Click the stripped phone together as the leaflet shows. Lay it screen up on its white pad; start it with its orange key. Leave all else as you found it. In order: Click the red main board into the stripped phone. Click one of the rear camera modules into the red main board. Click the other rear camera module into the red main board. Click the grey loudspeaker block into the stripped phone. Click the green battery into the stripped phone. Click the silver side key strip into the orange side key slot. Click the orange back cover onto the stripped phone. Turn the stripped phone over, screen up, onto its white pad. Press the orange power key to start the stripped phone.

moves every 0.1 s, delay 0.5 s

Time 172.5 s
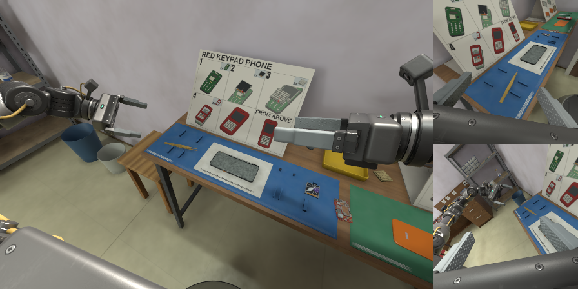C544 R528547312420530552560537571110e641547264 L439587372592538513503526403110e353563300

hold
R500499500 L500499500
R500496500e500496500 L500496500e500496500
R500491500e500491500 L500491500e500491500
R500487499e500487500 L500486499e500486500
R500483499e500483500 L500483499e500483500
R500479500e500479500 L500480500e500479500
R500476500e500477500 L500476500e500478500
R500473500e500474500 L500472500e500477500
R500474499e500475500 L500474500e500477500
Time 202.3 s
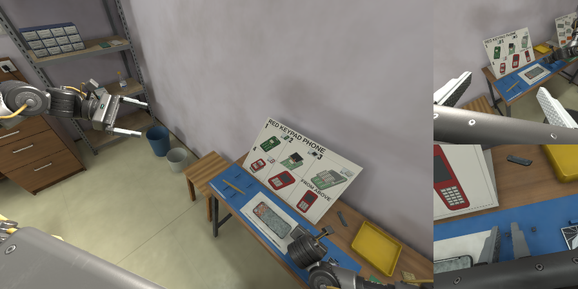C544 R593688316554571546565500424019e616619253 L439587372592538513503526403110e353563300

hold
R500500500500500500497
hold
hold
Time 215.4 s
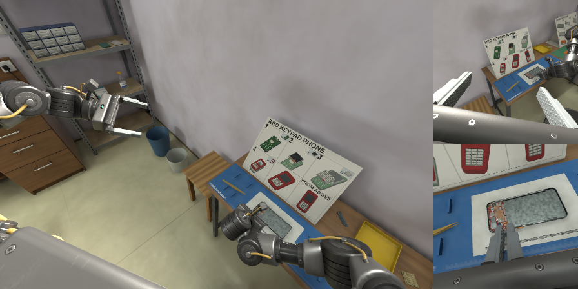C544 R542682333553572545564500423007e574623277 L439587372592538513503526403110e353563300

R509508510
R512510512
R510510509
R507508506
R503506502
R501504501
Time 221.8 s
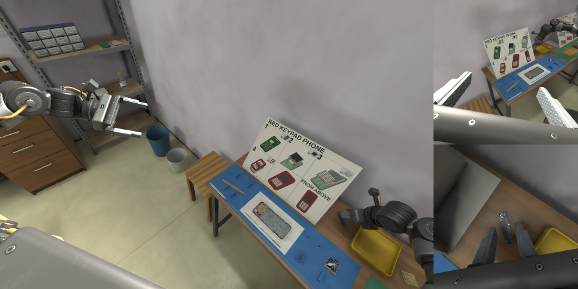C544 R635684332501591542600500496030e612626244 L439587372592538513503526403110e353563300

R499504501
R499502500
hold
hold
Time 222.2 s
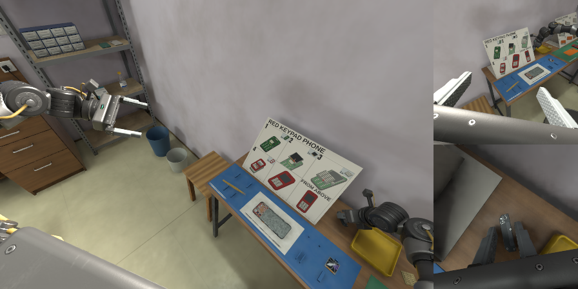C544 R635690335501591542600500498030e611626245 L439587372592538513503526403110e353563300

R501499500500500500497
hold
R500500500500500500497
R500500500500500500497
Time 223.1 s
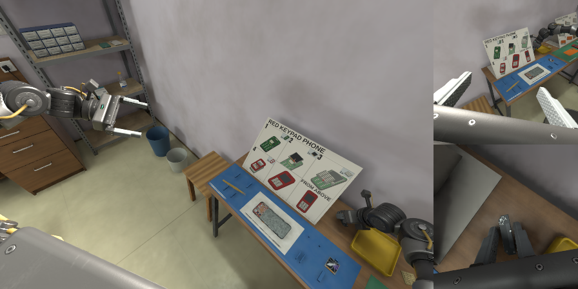C544 R635691335501591542600500498027e611626246 L439587372592538513503526403110e353563300

R500500500500500500497
hold
R500500500500500500497
hold
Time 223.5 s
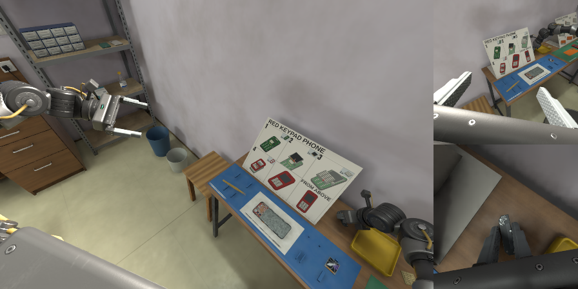C544 R635692335501591542600500498021e611626246 L439587372592538513503526403110e353563300

R500500500501500500497
hold
R500500499500500500500
hold
R500499500
R500496500
R501492500
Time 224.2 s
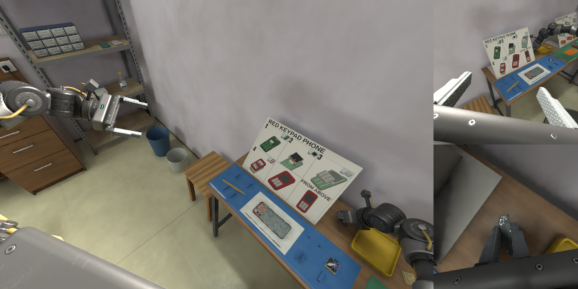C544 R635692335501591542600500498018e611626246 L439588372592538513503526403110e353563300

R501487499499499500500
R501482499499498500500
R502479497497495500500e504494507
R503479495495492499500
R504480494493489499500
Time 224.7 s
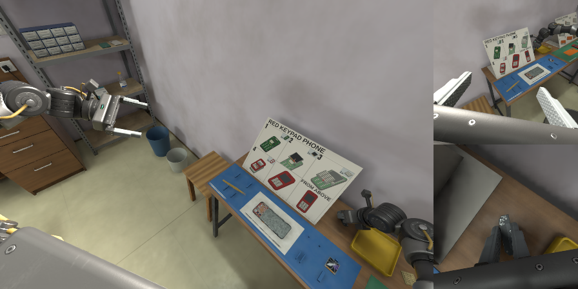C544 R635690335501591542600500498018e611626245 L439588372592538513503526403110e353563300

R505482491491486499500
R505483490491484499500
R504483491491483499500e521469517
R504485493492485498500e529462511
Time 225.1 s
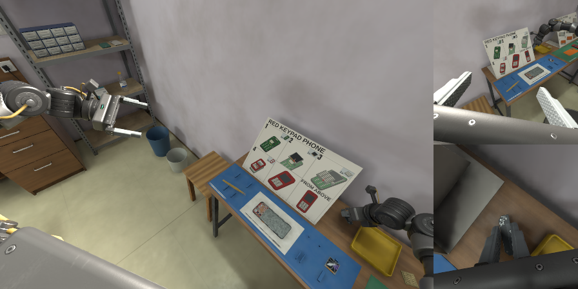C544 R636683334499592540600500503018e613624247 L439587372592538513503526403110e353563300

R503489492493489498500e528463506
R503491491494490499500e523468505
R502489492494488499500e519468507
R502487492494485497500e517466509
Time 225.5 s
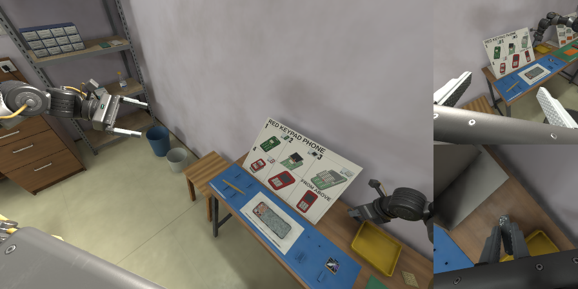C544 R637675330494596528597499524018e618616253 L439587372592538513503526403110e353563300

R501486491493483496500e514465509
R499487490493482497500e511468509
R498489490494482497500e508474507
R496490492495482497500e506477504
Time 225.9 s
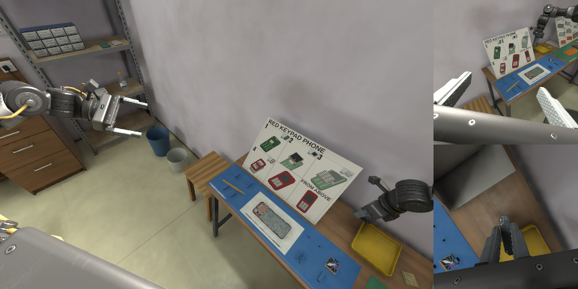C544 R639670327493598518591499540018e629602257 L439587372592538513503526403110e353563300

R494491493496482497500e504482504
R492492494497482497500e504484503
R489494494498481497500e505483502
R487496495499481498500e504485503
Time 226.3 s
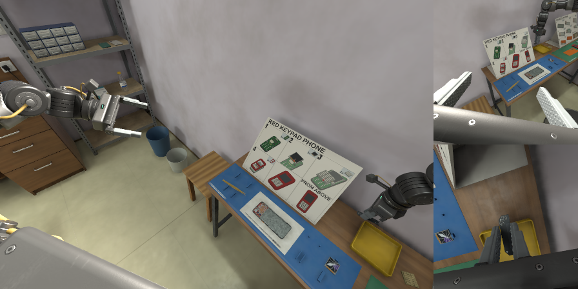C544 R638664323495600506577500564018e636586261 L439587372592538513503526403110e353563300

R484498496499481500500e503486501
R482500496500481501500e503486502
R480502497500482501500e501486505
R477504498500482502500e499487507
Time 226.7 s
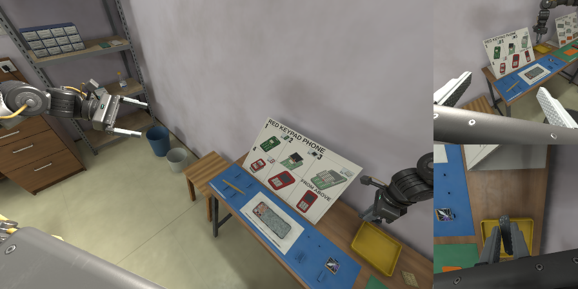C544 R635661320499600501556500583018e638578262 L439587372592538513503526403110e353563300

R474505499500481503500e498489506
R473506500501481504500e497496506
R471508501500482506500e494502508
R471511501500482506500
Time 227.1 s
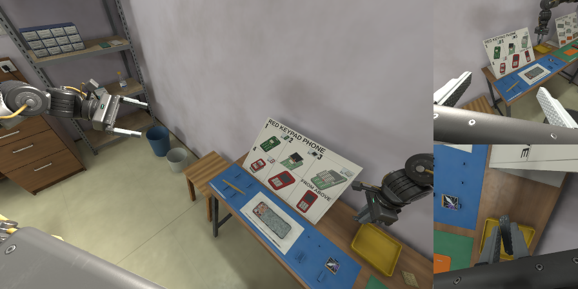C544 R629661319499600500534500594018e639574263 L439587372592538513503526403110e353563300

R469512501500482507500
R468512501499483507500
R465513503498483508500
R465515503498483508500e482505520
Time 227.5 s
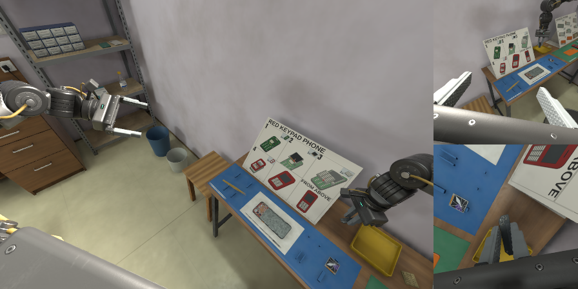C544 R618663319495600500507500600018e638570266 L439587372592538513503526403110e353563300

R464516504498483508500e478492527
R463515504497483509500e471483535
R464515504496484509500e464484539
R464516504496484508500e459489536
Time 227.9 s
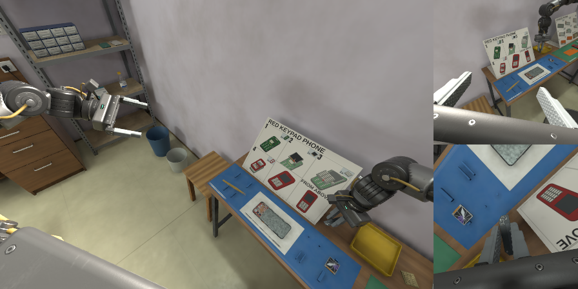C544 R604668320485599497481501598018e634573270 L439587372592538513503526403110e353563300

R467515504496485507500e458496531
R471512503496487506500e461502525
R477510502497490505500e469505517
R484507501498493504500e479505510
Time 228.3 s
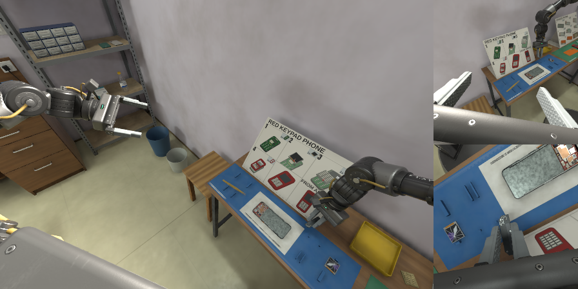C544 R588675322474596487457500590018e624571282 L439587372592538513503526403110e353563300

R492504500499496502500e488503506
hold
R500500501
hold
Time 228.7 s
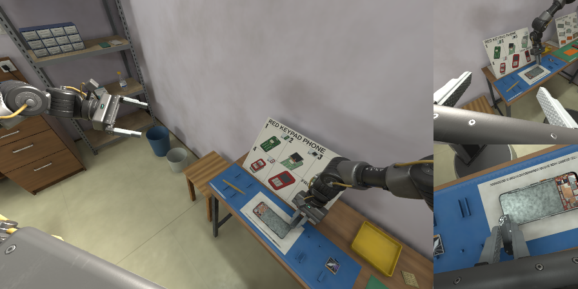C544 R575681323469592476439501579018e607569295 L439587372592538513503526403110e353563300

hold
R499502498
R496504495
R492507492501499499500
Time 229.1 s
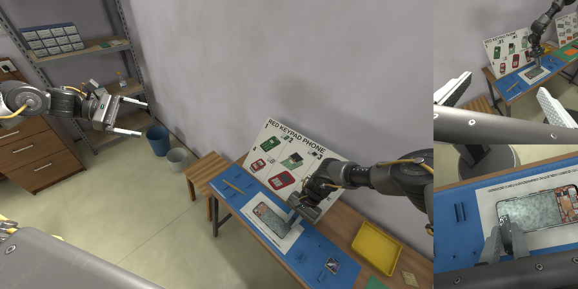C544 R572683324468591473435500576018e601570298 L439587372592538513503526403110e353563300

R489509489
R490510489501499499500
R493509491
R496507495
R498505498
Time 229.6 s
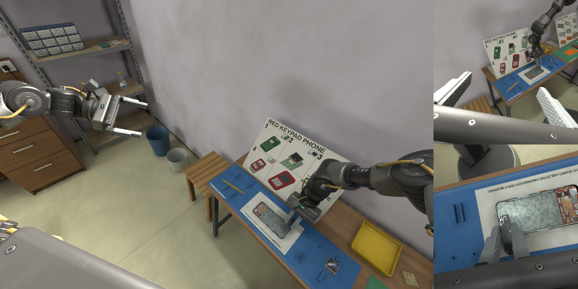C544 R571684323468591473435500576018e601571298 L439587372592538513503526403110e353563300

hold
R500501500500500500506
hold
hold
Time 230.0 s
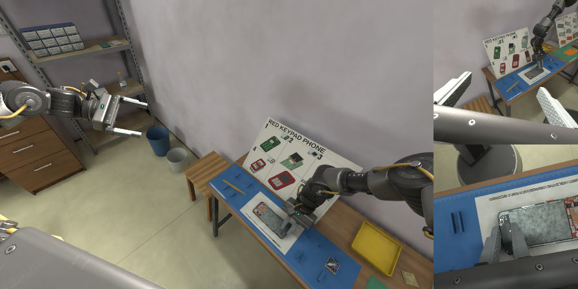C544 R567688319470592474434500575018e601573298 L439587372592538513503526403110e353563300

hold
hold
hold
R500498500
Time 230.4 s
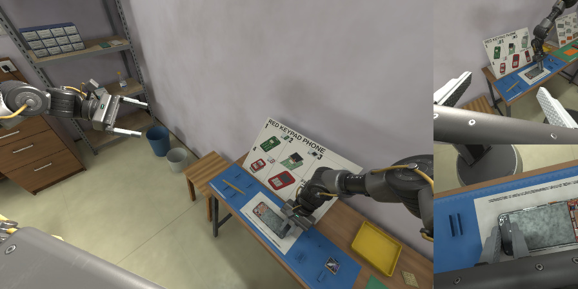C544 R567689318470592474434500575018e600574298 L439587372592538513503526403110e353563300

R500496500
R500496500
R500498500500500500476
R501500500499501501500
R501502500
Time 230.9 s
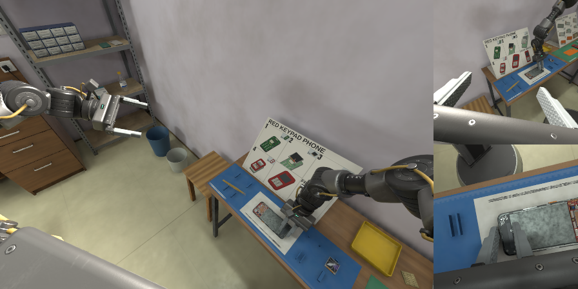C544 R567689318470592474434500575024e600574298 L439587372592538513503526403110e353563300

R500504500499501501500
R500506500
R500505500
R500505499
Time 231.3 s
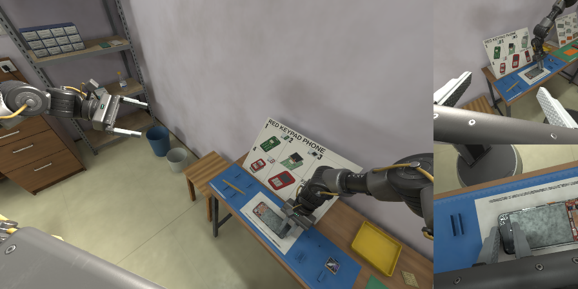C544 R567688319470592474434500575015e601573298 L439587372592538513503526403110e353563300

hold
hold
R500501500
R500497499
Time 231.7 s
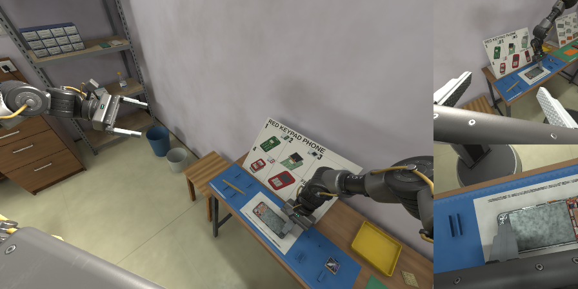C544 R567689319468591473435500576000e600575298 L439587372592538513503526403110e353563300

R501490499
R503484497500502500540
R508482494500506500540
R514484490500509500540
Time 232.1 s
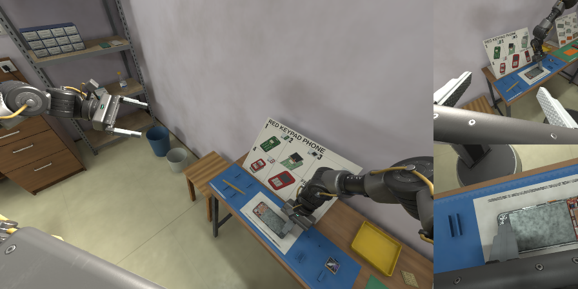C544 R567689319468591473435500576000e600575298 L439587372592538513503526403110e353563301

R520489486500513501540
R524494482500516501540
R527497480500518500540
R527498480500519500532e541502464
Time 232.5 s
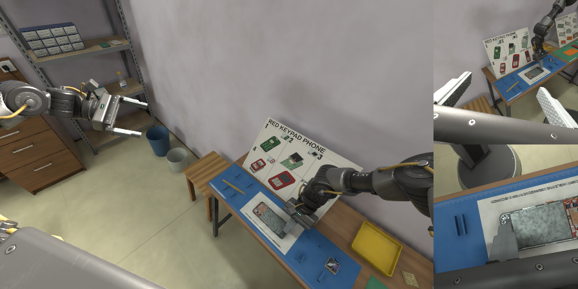C544 R568685318468591474437500578000e603571297 L439587372592538513503526403110e353563300

R528498480501519501500e542506458
R528498480501519501500e538504457
R527498480500519500500
R527498480500519500500e529503458
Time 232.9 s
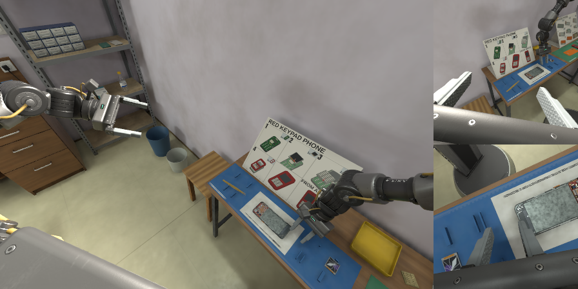C544 R576681311463591481454500589049e617567289 L439587372592538513503526403110e353563300

R527499480500520500500e528506453
R527499480501519500500
R527498480501519500500
R526498480500519500500
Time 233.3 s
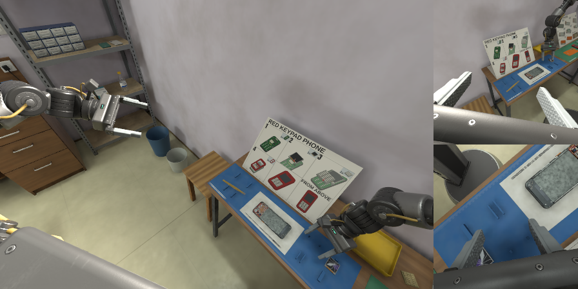C544 R588680303458591493481499598074e633568273 L439587372592538513503526403110e353563300

R526498480500519500500
R526499481501519500500
R525499481501519500500
R525498481501519500500
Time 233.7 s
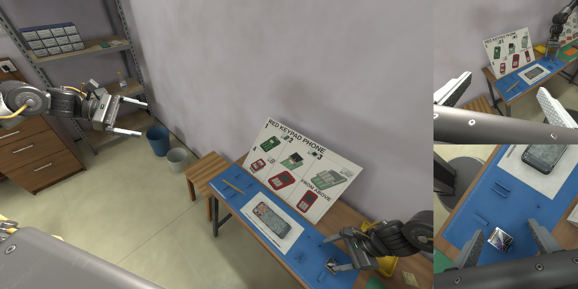C544 R599679294458591506509498600074e645569254 L439587372592538513503526403110e353563300

R525498481500519500500
R524499481500519500500
R524499482501519500500
R523499481501519500500
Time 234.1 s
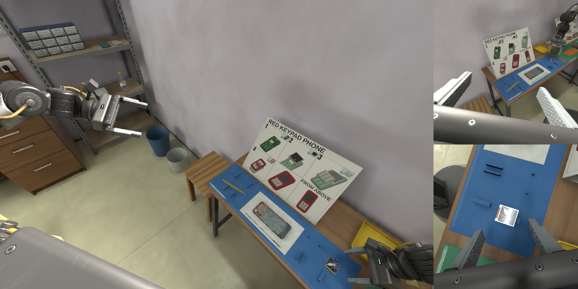C544 R610678286462591518537497593074e651568236 L439587372592538513503526403110e353563300

R524498481500519499500
R523499481500519499500
R523499482500519499500
R522499482500519500500
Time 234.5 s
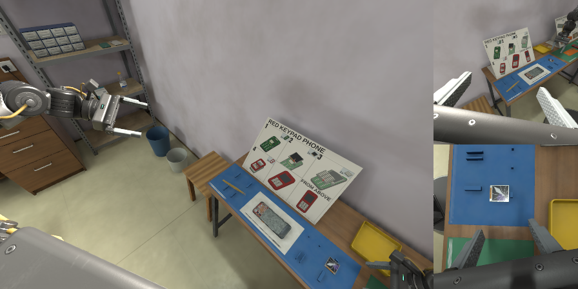C544 R621678277468591528562497579074e653567220 L439587372592538513503526403110e353563300

R522499483501519500500
R521499482501519499500
R521499482500519499500
R520499482500519500500
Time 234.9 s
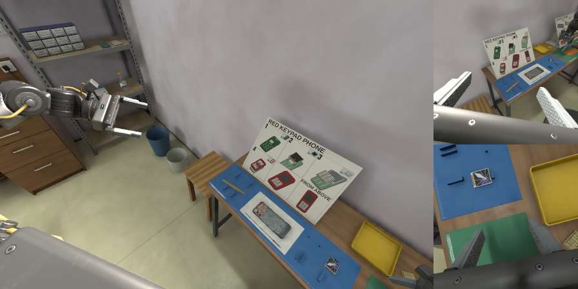C544 R631677269479591536581496558074e654565207 L439587372592538513503526403110e353563300

R520499483500518500500
R520500483500518499500
R519500484500519499500
R518500483500520499500
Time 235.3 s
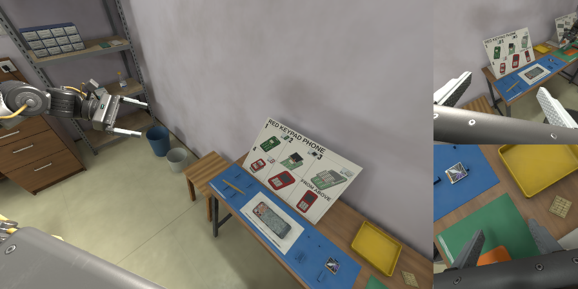C544 R640677262490591541594495533074e653563198 L439587372592538513503526403110e353563300

R518499483500519499500
R518499483500519499500
R518500483500519499500
R516500484500519500500
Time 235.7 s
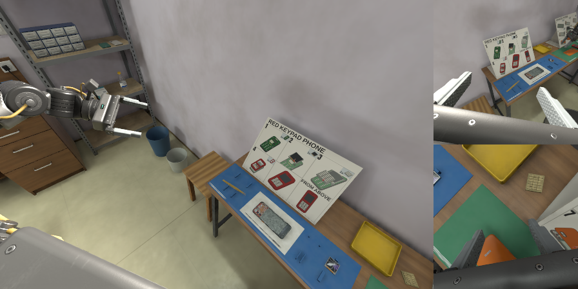C544 R649677254502591542600495506074e651561191 L439587372592538513503526403110e353563300

R516500484500519500500
R516500484499519499500
R515501484499519499500
R515500484500519499500
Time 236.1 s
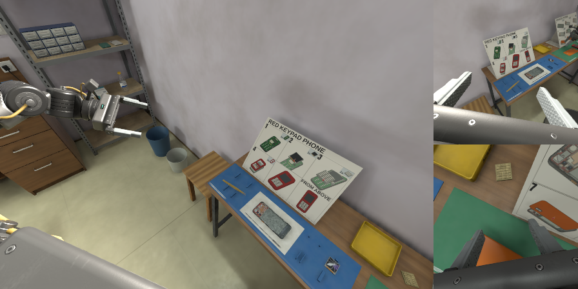C544 R656676247515591540597494477074e650559187 L439587372592538513503526403110e353563300

R514500484500519499500
R514500485500519500500
R514501486499519500500
R513501486499519499500
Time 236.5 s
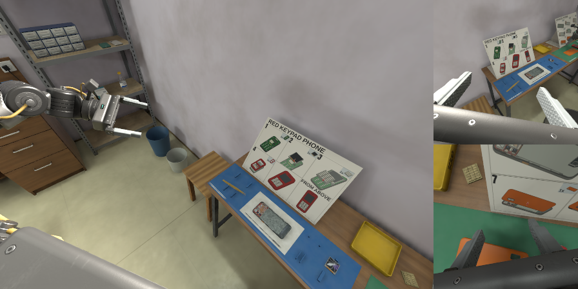C544 R663676240526591534587493451074e650558185 L439587372592538513503526403110e353563300

R512501486499519499500
R512501485499519500500
R512500485500519500500
R511500486500519499500
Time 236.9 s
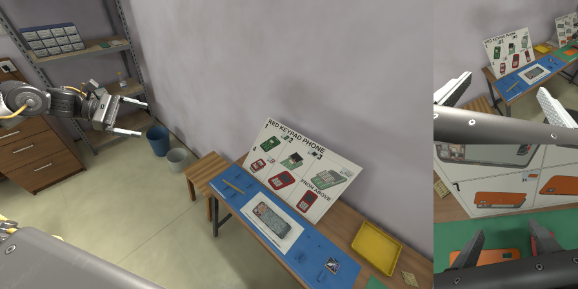C544 R669676233534590525570493429074e650557184 L439587372592538513503526403110e353563300

R511501485499519499500
R510501486499519500500
R510501486499519500500
R510501486499519500500
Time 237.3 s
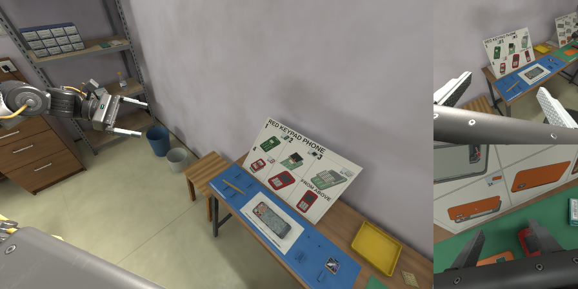C544 R674677227540591513547492412074e650558185 L439587372592538513503526403110e353563300

R509501486499519500500
R508501487499519500500
R508502487499519500500
R508502487499519500500
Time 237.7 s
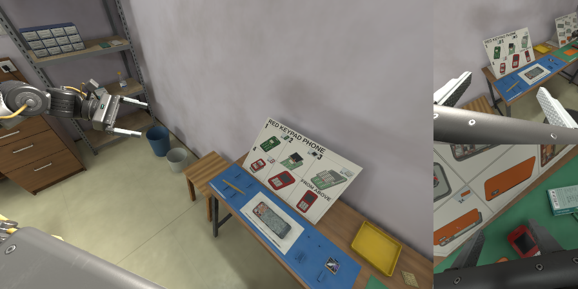C544 R679677221543590501520491402074e650558187 L439587372592538513503526403110e353563300

R508501486499519500500
R508501486499519500500
R507502487500519500500
R506502487500519500500e503503513
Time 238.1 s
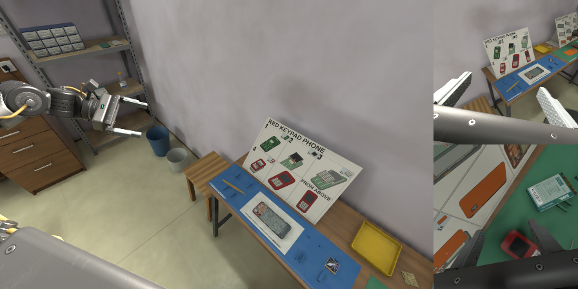C544 R682678215541590488492491401074e651560190 L439587372592538513503526403110e353563300

R506501487499519500500e502503513
R507501489499519500500
R506502486499519501500
R506502487500519501500
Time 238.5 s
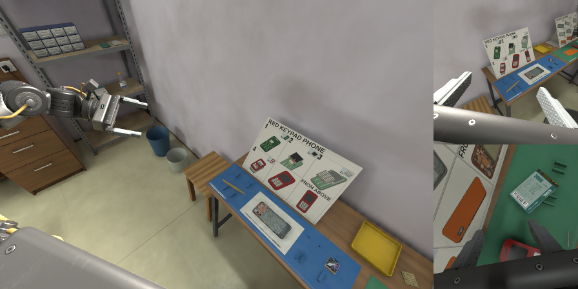C544 R686679209536590476465490407074e652562193 L439587372592538513503526403110e353563300

R506501487499519500500
R506501487499519500500
R505502488500519500500
R505502488500519500500
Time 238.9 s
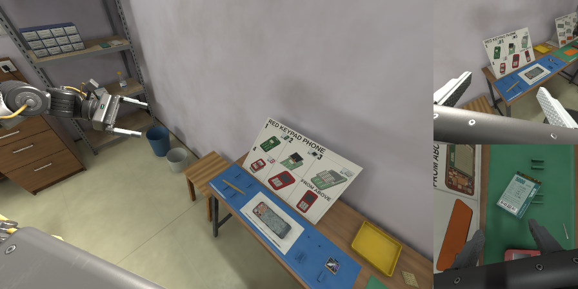C544 R689679203526590466437489423074e653564199 L439587372592538513503526403110e353563300

R505502488499519501500
R505501488499519501500
R505502490500516500500
R504501491500513500500
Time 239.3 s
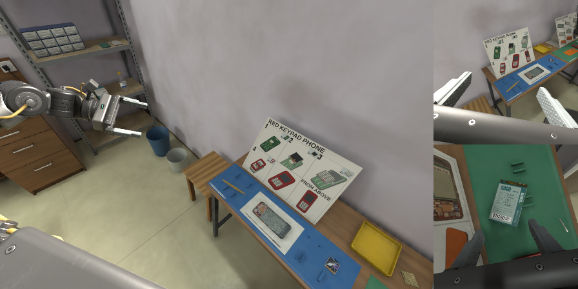C544 R691680198517590460420488441074e653566202 L439587372592538513503526403110e353563300

R503501493500510500500
R502500496500507500500
hold
R500500499
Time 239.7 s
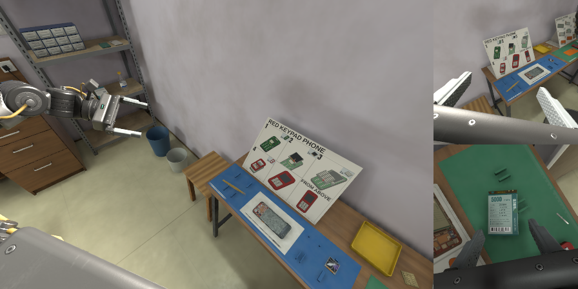C544 R693681193504590457407487465074e653571207 L439587372592538513503526403110e353563300

hold
hold
R501503498
R502507496500501500500
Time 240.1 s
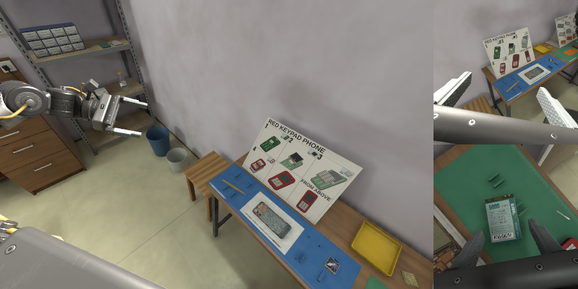C544 R694681191498590457403487478074e652575210 L439587372592538513503526403110e353563300

R502512493
R503515491500501501500
R503514492500501500500
R501512495500501500500
